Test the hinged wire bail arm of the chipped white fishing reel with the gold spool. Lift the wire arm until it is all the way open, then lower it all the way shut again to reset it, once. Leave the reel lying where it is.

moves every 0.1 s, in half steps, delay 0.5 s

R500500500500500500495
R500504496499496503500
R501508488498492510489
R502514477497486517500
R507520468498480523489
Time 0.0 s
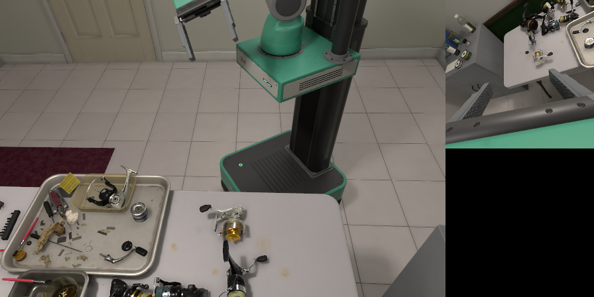C545 R489601438527562427407537498110e538520511

R504524462495478527500
R504526462494476529495
R506526462494474529500
R506526462496474529494
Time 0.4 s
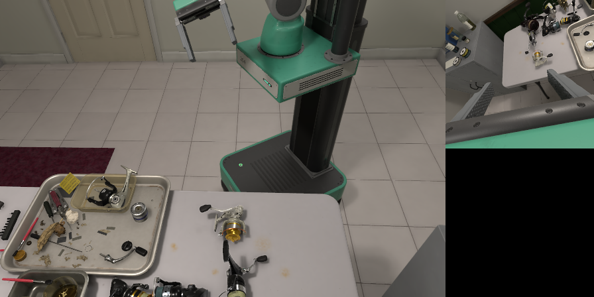C545 R489602437527563427406534495104e537520511

R504526462496474529500
R502526463494476529495
R504528462494474529500
R505526464496474529495
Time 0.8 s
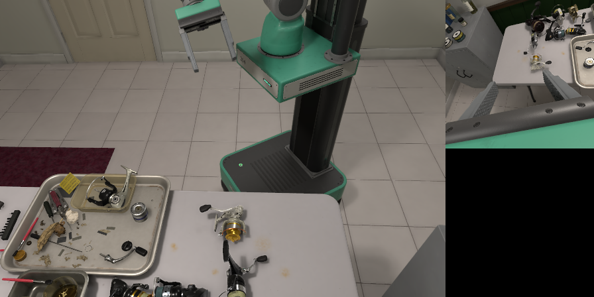C545 R490607430526566429404516479088e536521510

R503526465496474529500
R503526465496474529494
R503528465496474529500
R504528467496474529495
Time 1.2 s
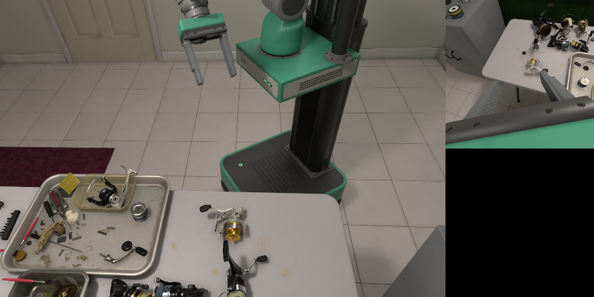C545 R491613421525569433409493458077e534521508

R504526467496474529500
R504528467498472528494
R501528466497472526500
R502528468495472527495
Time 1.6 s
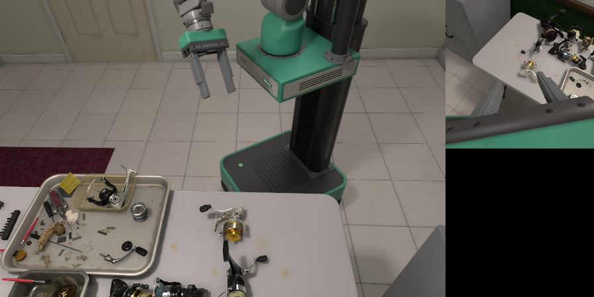C545 R492619413524573436423474442066e531522505

R503528470495472527500
R503526470498472528494
R502528468498472528500
R502528468497472526495
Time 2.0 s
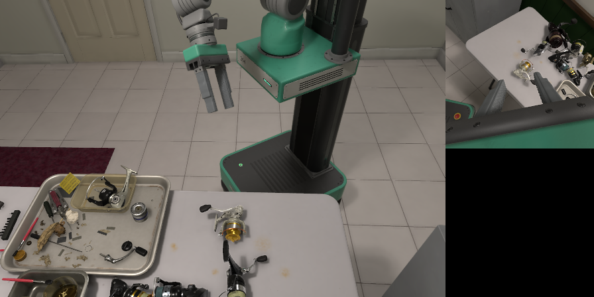C545 R493625406522576439443459429055e528523501

R503528470497472526500
R504528471497472526494
R504528471497472526500
R501530470497472526495
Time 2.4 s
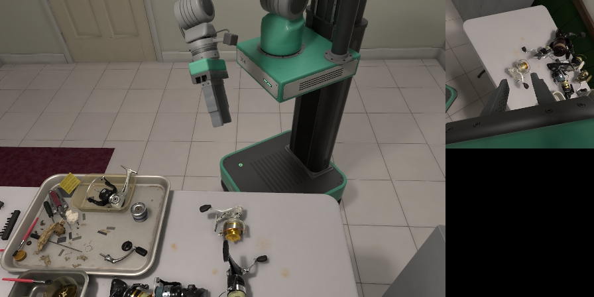C545 R493631399519579442469448420044e526524496

R501528470497472526500
R502528472499470525494
R504528471500470527500
R502530472500470527495
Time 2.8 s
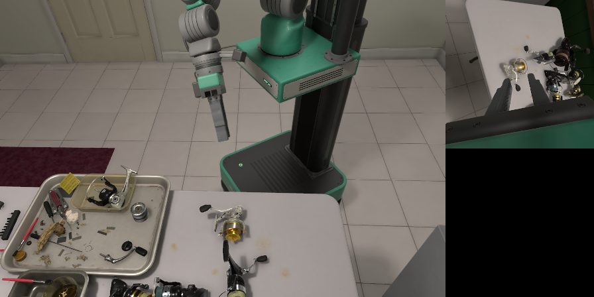C545 R494637393516581444496444418033e524526491

R503530474499470525500
R500528473499472525494
R502530472499472525500
R502528472497470526497
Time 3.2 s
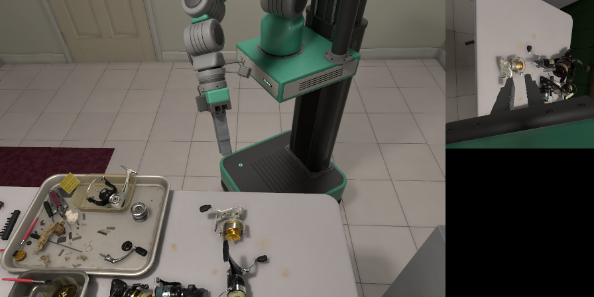C545 R494643386513583446524445420022e522529485

R504530476499470525500
R501528475499470525495
R501530475501470524500
R501530475501470524500
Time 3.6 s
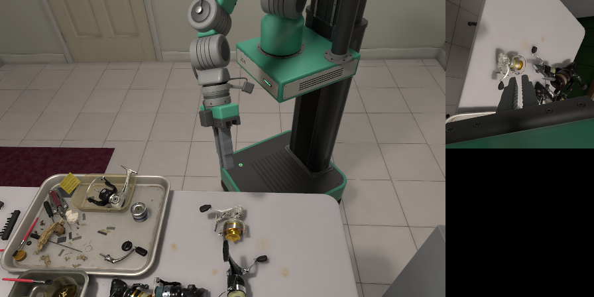C545 R494650380509585448551451429011e521532479

R501530475499470525500
R501528475499470525500
R503528474501470524500
R501530475502470526500
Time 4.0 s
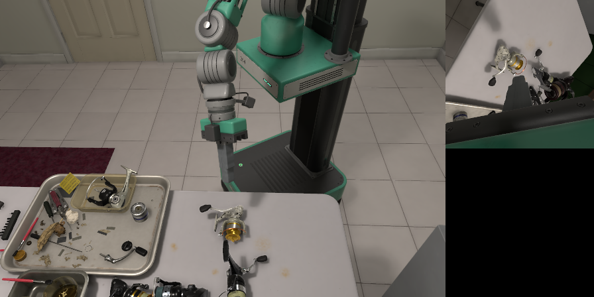C545 R495656375505586449573462444000e521535473

R502530477501470524500
R501528479500472522500
R500526482501476520500
R501520484502482517500
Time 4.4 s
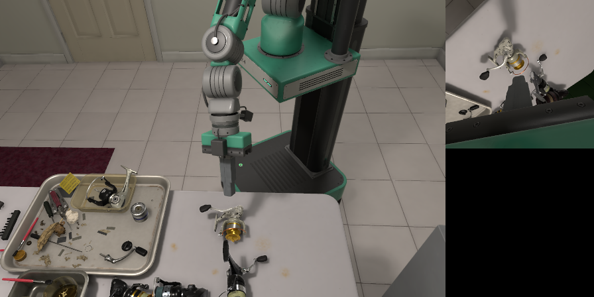C545 R495662370501586450590477462000e521540467

R502512490501488511500
R501504497
hold
hold
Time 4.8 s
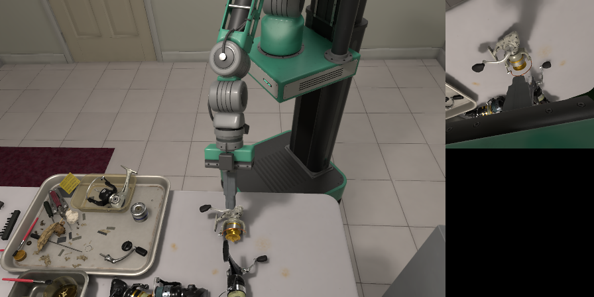C545 R496669365497587450598493482000e521544461

R500502500
R504508494
R505516488
R507520483
R507524483
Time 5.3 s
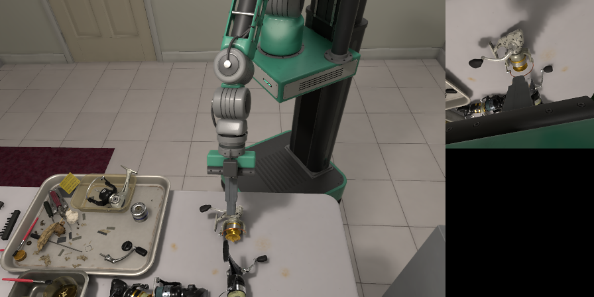C545 R496671363495587451599500489000e522546459

R506524481
R505524482
R501518479
R498514483503500501500
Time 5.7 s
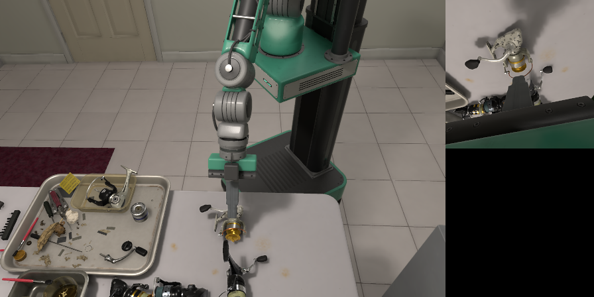C545 R497673361495587451599500489000e522548458

R498508483
R499510485504500500500
R499514485
R499514485504500498500
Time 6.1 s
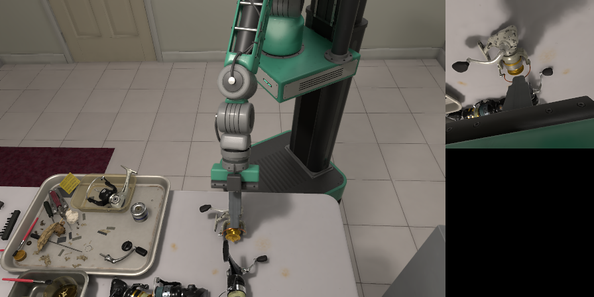C545 R498678357495587451599500489000e522552454

R499514485504500500500
R499512485504500500500
R500516487504500500500
R499518489
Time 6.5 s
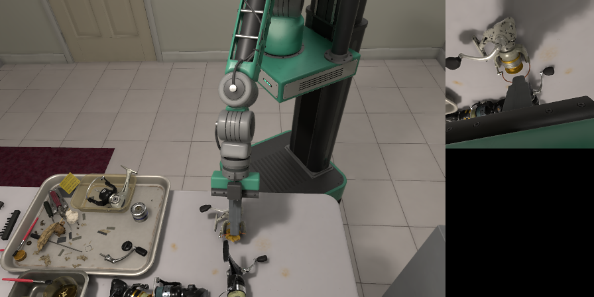C545 R497680354495588452599500489000e522556451

R501520493504500500500
R502520495
R500518496504500498500
R500514500504500498540
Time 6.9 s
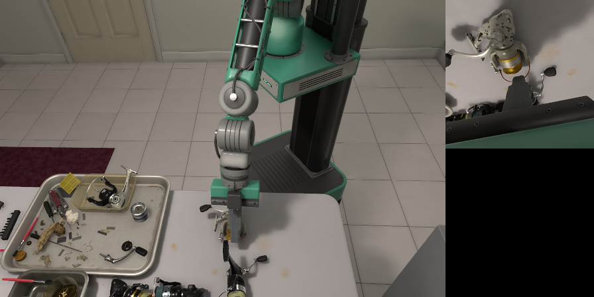C545 R497683351495590456599500489000e521560448

R499500503506500499540
R499486507510502502540
R498474510515502504540
R497468512520500504540
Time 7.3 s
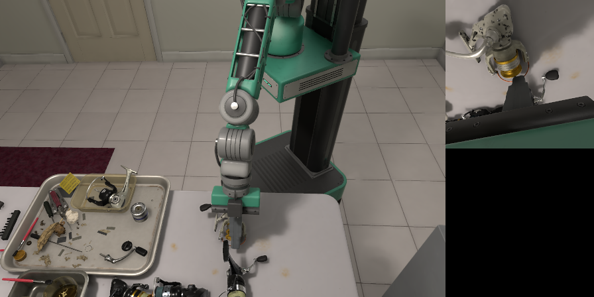C545 R498688349495591458599500489000e521565445

R494468516526500503540
R495474522530502503540
R497486526533502504540
R496496529530502503540
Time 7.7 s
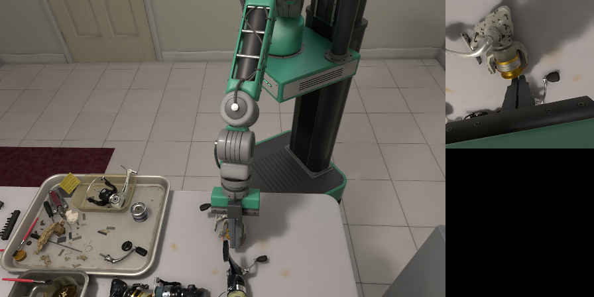C545 R497687350495593464599501489005e521566444

R500504527523502502537
R500506522516500501500
R500506513
R500504504503500501500
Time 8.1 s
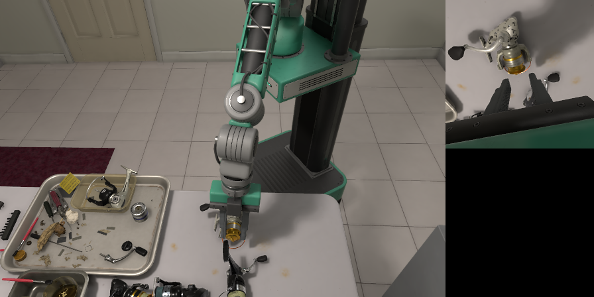C545 R497681353493598479599505489037e524566443

hold
hold
R499508498504500503500
R498518496504500505500
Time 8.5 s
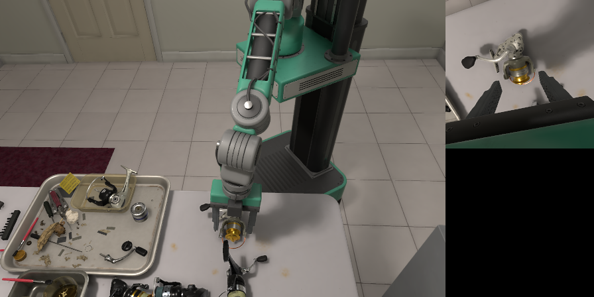C545 R496681359491600497599508489077e525571440

R497526495504502505500
R498528496504502505500
R499526498
R499524498
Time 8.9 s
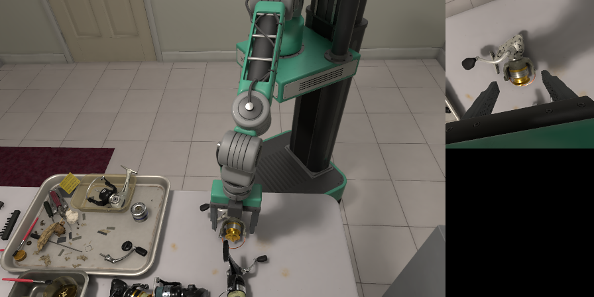C545 R496682359491600497599509489083e525571440

R500514500
R500506500
hold
R498498501500500500460
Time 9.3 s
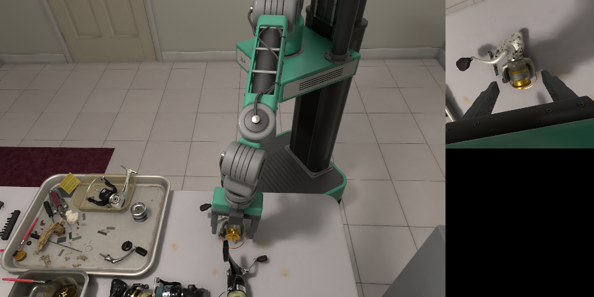C545 R496687358488599501599512489083e526578438

R498500501500500500460
R500500500500500500460
hold
R500498500500500500460
R500498500500500500490
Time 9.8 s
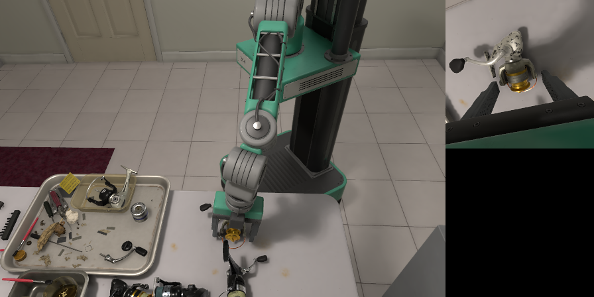C545 R496690358488599501599512488083e527581437

R500498500500500500490
R500496500503500501490
R500492500504500500500
R500492500509500500500
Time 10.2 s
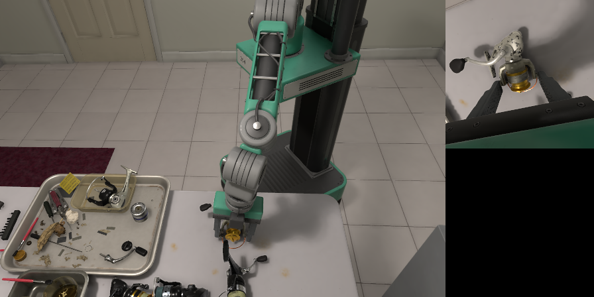C545 R496690358488599501599512489070e527581437

R498492501511502499500
R500494500511502499500
R501496502511500499500
R503498501506500499500
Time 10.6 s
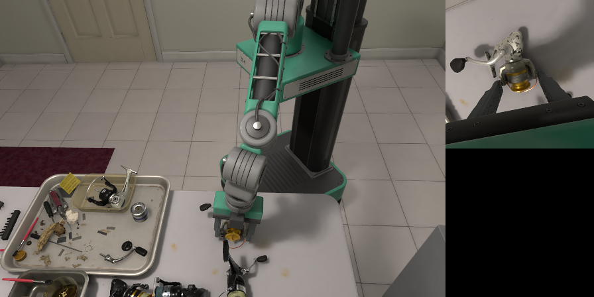C545 R496689358487599502599513489069e527581437

hold
hold
hold
R497500499495498503500
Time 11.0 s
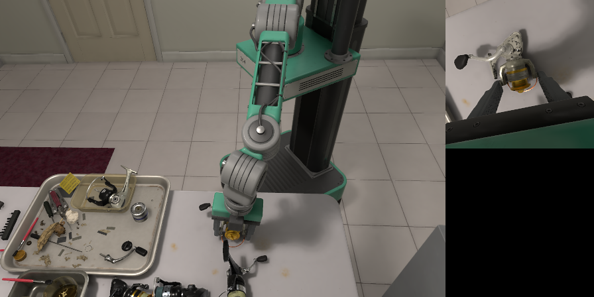C545 R496688358488599509599513488069e527588435

R497500499487498502500
R500500500479498502500
R501502502470496502500
R503502501465496501500
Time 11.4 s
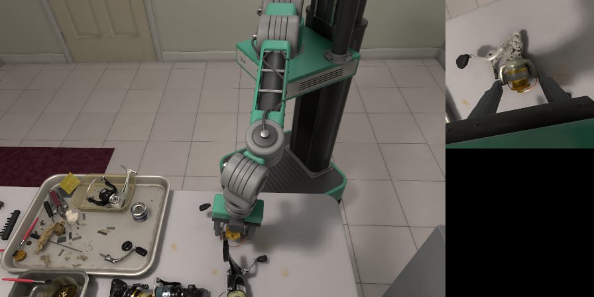C545 R496688358489599512599513489069e528593434

R503502501464496500500
R502504499465496497500
R500502500466496494500
R498500501466498494500
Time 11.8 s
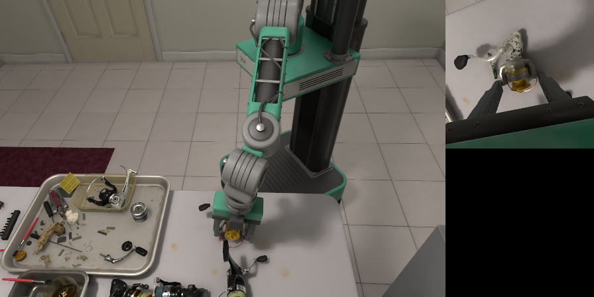C545 R496688358487599503598513489069e527582436

R500498500464498495500
R500496500464498495500
R500496500466498494500
R500498500466498494500
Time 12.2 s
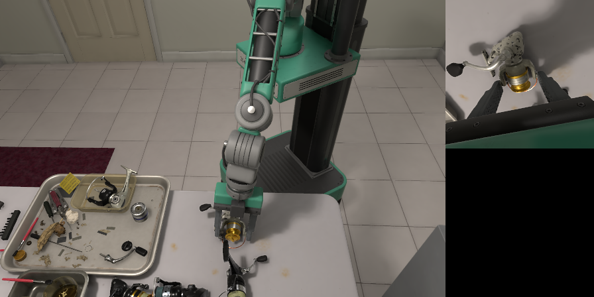C545 R496689357487597477599511489069e525566443

R500498500468500493500
R499498503473500495500
R498498501481500498500
hold
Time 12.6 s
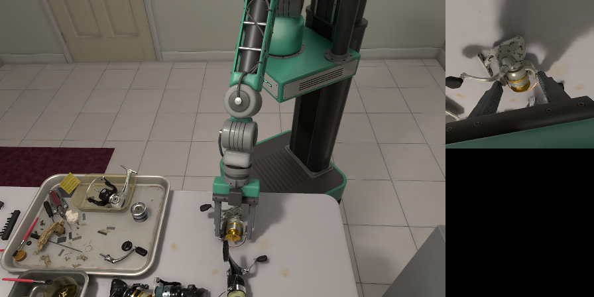C545 R496689357490589456599505488069e522560449

R500500500497500499500
hold
hold
R500498500500500500514
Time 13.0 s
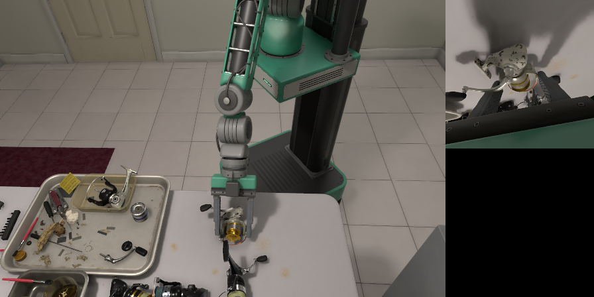C545 R496688358494576435599498488069e517560452

hold
hold
hold
R500500500
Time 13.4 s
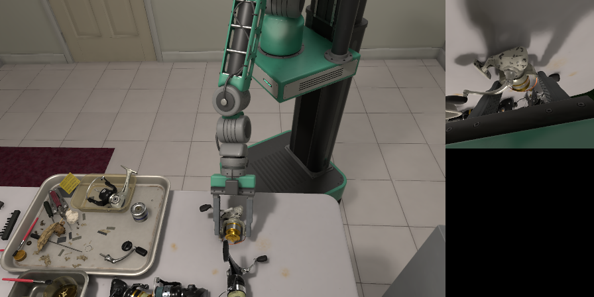C545 R496688358494573432599497489069e516561452

hold
R501500502
R501490506504500500500
R501478511509500500500
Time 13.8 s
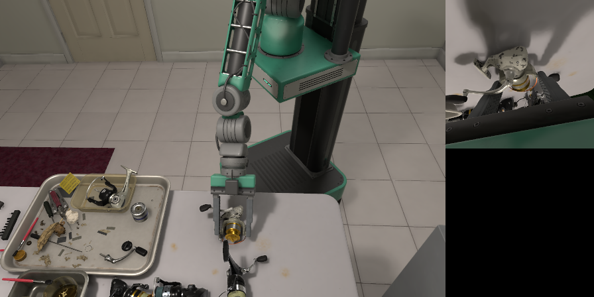C545 R496688358494573432599497489070e516561452

R503460519513502500500
R504446527518502500527
R504436536518502500500
R504434540518502500500
